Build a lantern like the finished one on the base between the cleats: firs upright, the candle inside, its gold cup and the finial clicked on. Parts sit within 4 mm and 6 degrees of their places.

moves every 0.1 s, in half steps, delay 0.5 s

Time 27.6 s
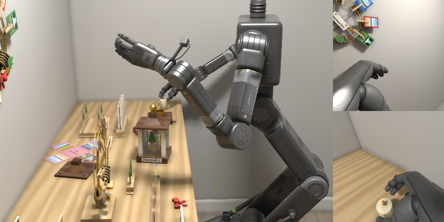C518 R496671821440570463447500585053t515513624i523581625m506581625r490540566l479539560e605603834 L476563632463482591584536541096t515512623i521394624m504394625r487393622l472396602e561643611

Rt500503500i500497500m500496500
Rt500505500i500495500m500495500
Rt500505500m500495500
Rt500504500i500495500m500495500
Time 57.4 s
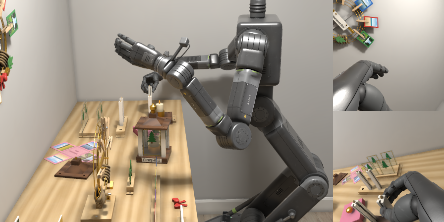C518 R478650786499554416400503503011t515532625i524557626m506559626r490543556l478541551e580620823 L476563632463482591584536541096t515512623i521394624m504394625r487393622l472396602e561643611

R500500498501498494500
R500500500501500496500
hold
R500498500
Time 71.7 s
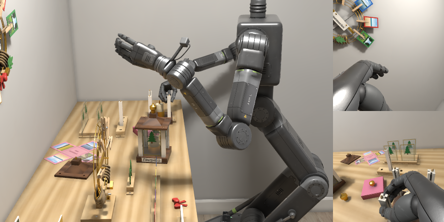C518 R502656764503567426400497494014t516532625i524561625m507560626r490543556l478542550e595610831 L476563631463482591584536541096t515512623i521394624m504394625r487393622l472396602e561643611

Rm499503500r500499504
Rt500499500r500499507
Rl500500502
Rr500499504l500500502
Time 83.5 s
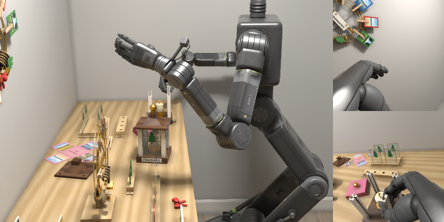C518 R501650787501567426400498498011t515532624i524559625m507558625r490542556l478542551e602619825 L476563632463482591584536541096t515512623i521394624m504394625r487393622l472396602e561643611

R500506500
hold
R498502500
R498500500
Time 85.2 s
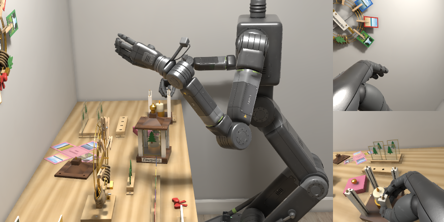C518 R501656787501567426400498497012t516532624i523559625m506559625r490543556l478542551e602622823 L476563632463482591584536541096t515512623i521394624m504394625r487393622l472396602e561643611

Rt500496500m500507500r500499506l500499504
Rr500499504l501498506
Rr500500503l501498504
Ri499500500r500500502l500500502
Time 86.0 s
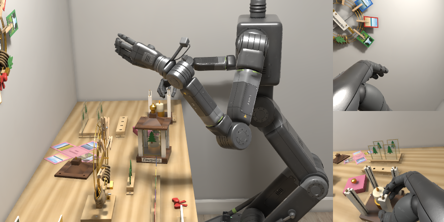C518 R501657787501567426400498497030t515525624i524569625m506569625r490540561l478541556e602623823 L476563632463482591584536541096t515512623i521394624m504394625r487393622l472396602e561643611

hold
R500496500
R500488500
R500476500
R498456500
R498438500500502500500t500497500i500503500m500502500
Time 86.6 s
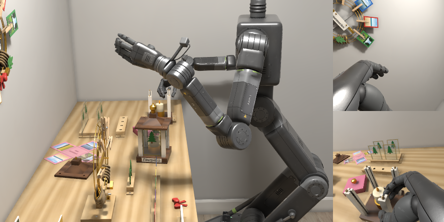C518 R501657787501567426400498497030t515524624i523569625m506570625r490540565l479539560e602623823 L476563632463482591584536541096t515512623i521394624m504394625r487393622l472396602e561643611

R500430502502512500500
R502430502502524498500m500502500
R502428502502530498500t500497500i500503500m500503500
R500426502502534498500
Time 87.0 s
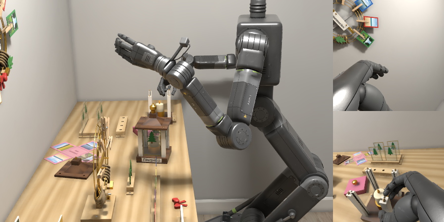C518 R501653787501567426400498497030t515524624i523569625m506570625r490540566l479539559e602621824 L476563632463482591584536541096t515512623i521394624m504394625r487393622l472396602e561643611

R500426502502534498500t500496500i500504500m500504500
R498426500500534498500t500498500i500502500m500502500
R498430500500532498500t500496500i500504500m500504500
R498438500500530498500t500498500i500502500m500502500
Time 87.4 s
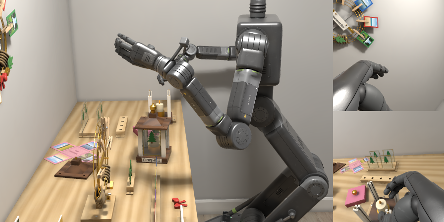C518 R501641787495568427400499506035t515522624i523572625m507571626r490540566l479539559e605613829 L476563632463482591584536541096t515512623i521394624m504394625r487393622l472396602e561643611

R500452502500524498500t500496500i500503500m500503500
R498468500500518498500t500498500
R498484500
hold
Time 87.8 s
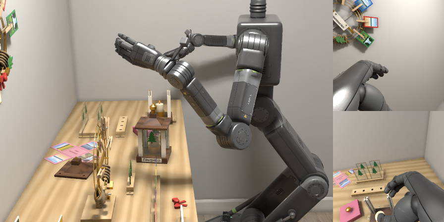C518 R500623788476570433406499533042t515518624i523576625m507575626r490540566l479539559e610599835 L476563632463482591584536541096t515512623i521394624m504394625r487393622l472396602e561643611

hold
hold
hold
hold
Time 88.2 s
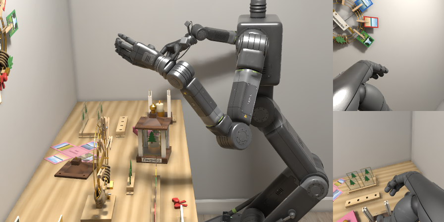C518 R500614788466571438412500548049t515515624i523579625m507579626r490540566l479539559e609597836 L476563632463482591584536541096t515512623i521394624m504394625r487393622l472396602e561643611

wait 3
R498504500e500514498 L498506500
R498518500e498546491 L498520500e509514487
R498536500e495574487 L496536499e515528478
R498546498e495584485 L496546499e514538480
R498550498e495584485 L498550500e513542488
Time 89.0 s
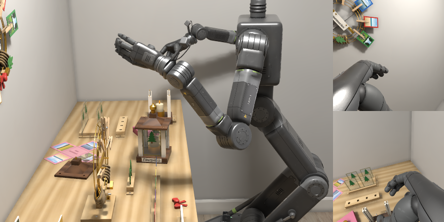C518 R500614788466571438412500548049t515515624i523579625m507579626r490540566l479539559e609597836 L476563632463482591584536541096t515512623i521394624m504394625r487393622l472396602e561643611

R498546500e495576485 L498546500e510540490
R498536502e492568488 L500536500e505536487
R498518500e489554492 L500518500e498526481
Re493528495 Le499508485
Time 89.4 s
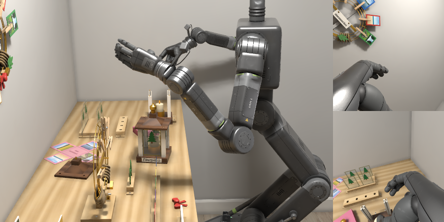C518 R500618788466571438412500548049t515515624i523579625m507579626r490540566l479539559e609606834 L476568632463483591584536541096t515512623i521394624m504394625r487393622l472396602e562646609

R500496500
R500498500500500500500 L500500500
hold
hold
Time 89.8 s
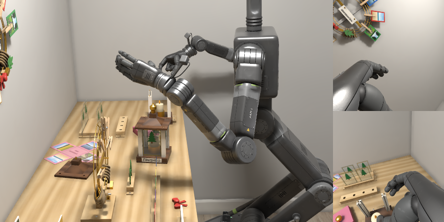C518 R500628788466571438412500548049t515515624i523579625m507579626r490540566l479539559e608623831 L476578632463482591584536541096t515512623i521394624m504394625r487393622l472396602e565655607

B500502504
L498500500 B501509516
B503518533
B504526548
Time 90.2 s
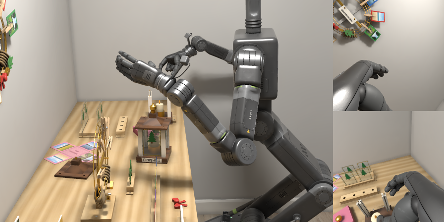C518 R500628788466571438412500548049t515515624i523579625m507579626r490540566l479539559e607626830 L476578631463482591584536541096t515512623i521394624m504394625r487393622l472396602e564656605

B505533560
B505537566
B505537567
B505534563
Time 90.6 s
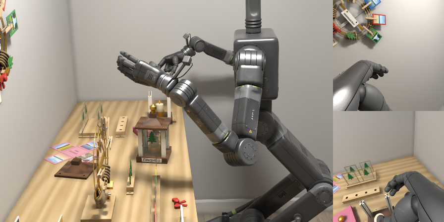C518 R497629784468570437411500545049t515515624i523579625m507579626r490540566l479539559e604626829 L478578627460483590582536544096t515512623i521394624m504394625r487393622l472396602e566656603

B504530555
B503522540
B502514525
hold
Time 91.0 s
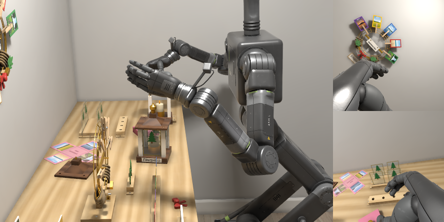C518 R479629750480571432404500528049t515515624i523579625m507579626r490540566l479539559e578626816 L489579591444482581573535558096t515512623i521394624m504394625r487393622l472396602e580656587

hold
hold
hold
hold
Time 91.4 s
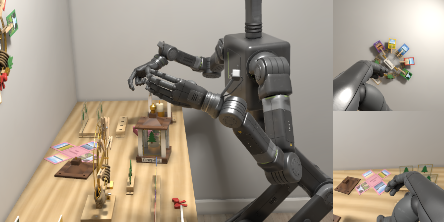C518 R471628720490571430401500514049t515515624i523579625m507579626r490540566l479539559e557626800 L504579565433482572564535568096t515512623i521394624m504394625r487393622l472396602e596656574

hold
hold
hold
hold
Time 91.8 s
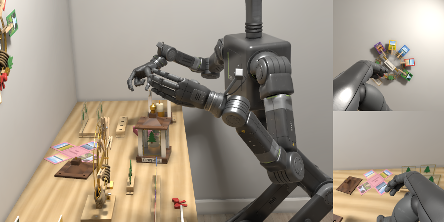C518 R470629720491571430401500513049t515515624i523579625m507579626r490540566l479539559e555626798 L505578566432483571563536569096t515512623i521394624m504394625r487393622l472396602e597656572

R487500505502500500500
R473502513506498499500t500503500i500497500m500497500
R450504527513496498500t500505499i500498500m500497499
R427504538519496498500t500503500m500497500
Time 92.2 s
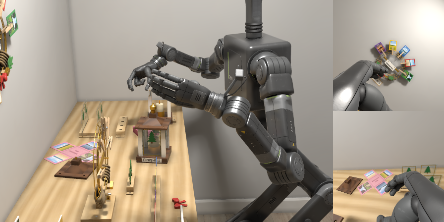C518 R471629720491571430401500513049t515515624i523579625m507579626r490540566l479539559e555626798 L505578565432482571563536569096t515512623i521394624m504394625r487393622l472396602e597656573

R411506547523496498500i500499500m500499500
R404508550524494501500t500506500i500496500m500497500r500501499l500500499
R404510552524494501500t500503500i500495500m500497500r500500501l500500501
R404512550527496499500t500504500i500498500r500501500l500500499
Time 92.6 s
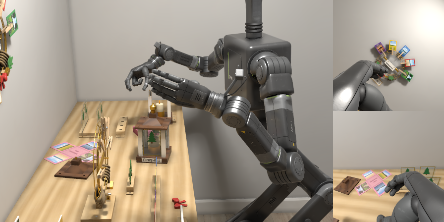C518 R467629722492573432401500512046t515516624i523578625m507577626r490540566l479539559e553624798 L505578565432482571563536569096t515512623i521394624m504394625r487393622l472396602e597656573

R407514549526496501500t500501500i500499500m500498500r500500501l500500501
R407516549524494501500i500499500
R407518549524494501500t500507499i500496500m500496499r500500499l500500499
R407520549526496501500t500504500i500496500m500495500r500499500l501500500
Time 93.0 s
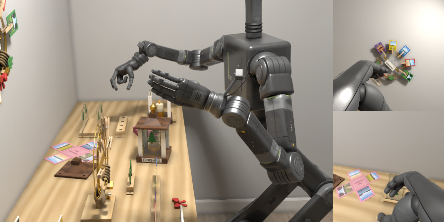C518 R448631733495583445400499508039t515521624i523575625m507574625r490540565l479539559e540616798 L505578565432482571563536569096t515512623i521394624m504394625r487393622l472396602e597656572

R407526547526496503500i500496500r500500501
R411530545524494503500t500501500i500499500m500499500r500500501
R427534538522496502500t501507498i500496499m500497499r500501498l500500498
R443536527518498504500t500499500i500499500m499500500r500500499l499500500
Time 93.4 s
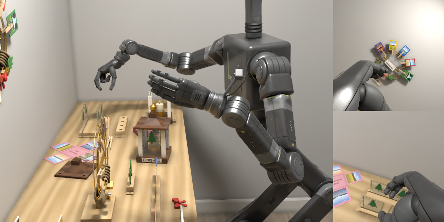C518 R427635745497592461400499503034t515523624i523572625m507572625r490540566l479539560e525618789 L505578565432482571563536569096t515512623i521394624m504394625r487393622l472396602e597656573

R466534518t500504500i500498500m500497500l500500499
R484528509505500503500t500508498i500496499m500495498r500500498l500501498
R496516501t500499500i500499500m500499500r500500501l500500501
R500504500502500500500t500501500i500499500m500499500r500500501l500500501
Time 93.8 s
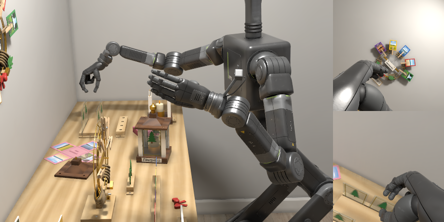C518 R408641756498597478400498498026t515527624i523568625m506568625r490540566l479539560e510615776 L505579565432483571563536569096t515512623i521394624m504394625r487393622l472396602e597656573

Rt500505499i500497500m500498500r500500499l500500499
Rt500498501i500501501m500501501r500500501l501500500
Rt500495502
hold
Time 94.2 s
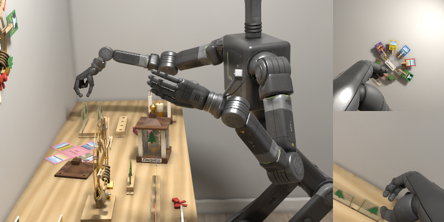C518 R401648760497599484400497497014t516534623i523564624m506563624r490540564l479540558e503613769 L505579565432483571563536569096t515512623i521394624m504394625r487393622l472396602e597656572

Rl500500501
Rt500499500
hold
hold
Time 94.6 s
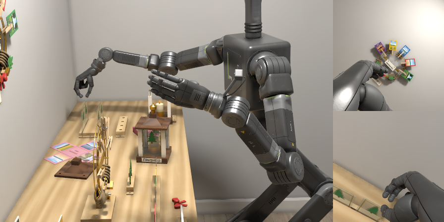C518 R401648760497599485400497497015t515534623i523564625m506564625r490540565l479539558e503613768 L505579565432483571563536569096t515512623i521394624m504394625r487393622l472396602e597656572

R503508496
R503520495t500501500i500498500m500499500
R502530492
R501534494t500504500i500496500m500497500
R501530496t500506500i500494500m500495500
R502522498i500494500m500495500
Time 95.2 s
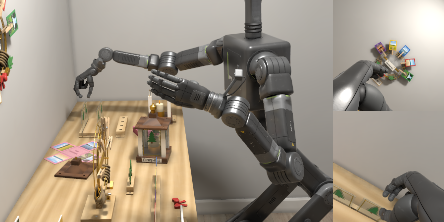C518 R401648759497599485400497497022t515529625i523566626m506565625r490540566l479539560e503613768 L505579565432482571563536569096t515512623i521394624m504394625r487393622l472396602e597656573

R502512498t500505500i500493500m500495500
Rt500505500i500493500m500495500
Rt500505500i500493500m500495500
Rt499505500i500495499m500495500
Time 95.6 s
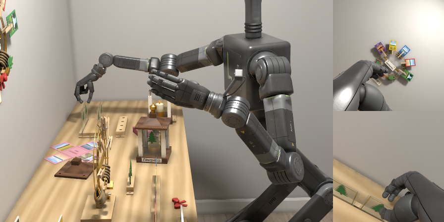C518 R401655758497599485400497497017t515531625i523563626m506563625r490540566l479539560e504616768 L505579565432482571563536569096t515512623i521394624m504394625r487393622l472396602e597656573

Rt500501500
Rt500508497i499494498m500498498r500500499l500500499
Rt501515494i498492497m500496497r500500497l500500497
R502496500t502519492i497490496m499494496l501500497
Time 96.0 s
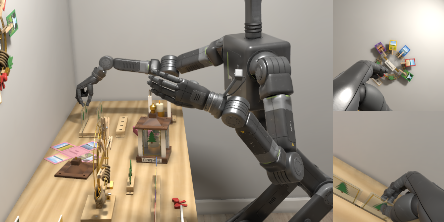C518 R401658758497599485400497497003t516537625i524554626m506556626r490540566l479539560e504617767 L505579565432482571563536569096t515512623i521394624m504394625r487393622l472396602e597656573

R502488500r500500497
R500480500i497489496m499493497r500500497l501501498
R500468500r500500497l500500498
R502460498r500500497l500500498
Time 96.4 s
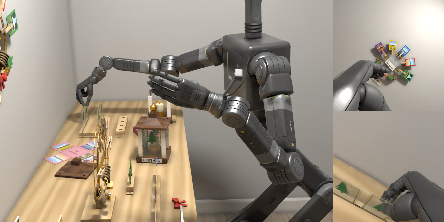C518 R401658758497599485400497497000t515538625i524552626m506553625r490540566l479539559e504617767 L505579565432482571563536569096t515512623i521394624m504394625r487393622l472396602e597656573

R502462498r500500497l500500498
R502474500
R500488500r500501497l500501498
hold
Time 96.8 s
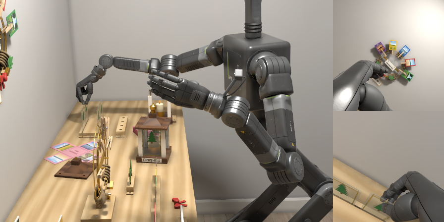C518 R401655758497599485400497497000t515540624i524552626m506553625r490540562l479540556e504617767 L505579565432483571563536569096t515512623i521394624m504394625r487393622l472396602e597656573

hold
Rr499501499l500501499
R502496498
R502486500
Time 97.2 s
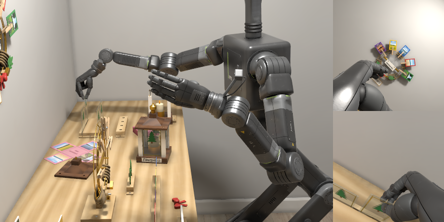C518 R401649758497599485400496497000t515539624i524551626m506553625r491540559l479540553e504614768 L505579565432482571563536569096t515512623i521394624m504394625r487393622l472396602e597656573

R504472501r500502499l500501499
R512446502
R522426504
R537416507
R555416509498502502500
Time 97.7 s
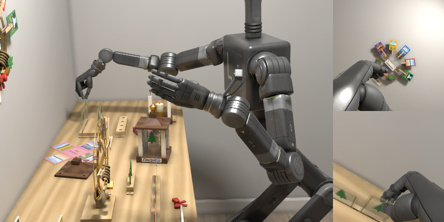C518 R401649758497599485400497497000t515539624i524551626m506553625r490541557l478541551e503614768 L505579565432482571563536569096t515512623i521394624m504394625r487393622l472396602e597656573

R571424514
R580434516e556484566
R588446518500502500500e564484568
R594456519500504500500
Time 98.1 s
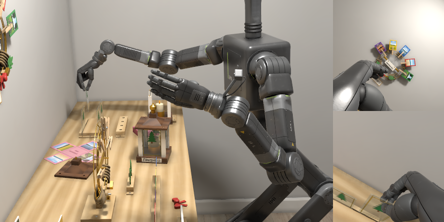C518 R404637759497599485400496497000t515539624i524551626m506553625r490543556l478542551e504611771 L505579565432483571563536569096t515512623i521394624m504394625r487393622l472396602e597656573

R596466517498504502500
R596472517t503518493i497489495
R582482517
R567488513498502500500
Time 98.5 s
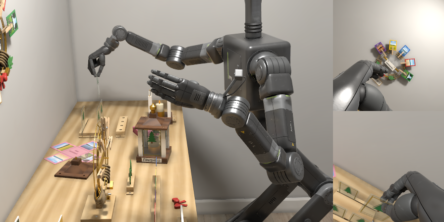C518 R419621762495599484400495499000t515539624i524551626m506553625r490543556l478542551e513609783 L505579565432482571563536569096t515512623i521394624m504394625r487393622l472396602e597656573

R555492509
R556492505500500500500e594354529
R566496507e598334510
R576498515500502502500
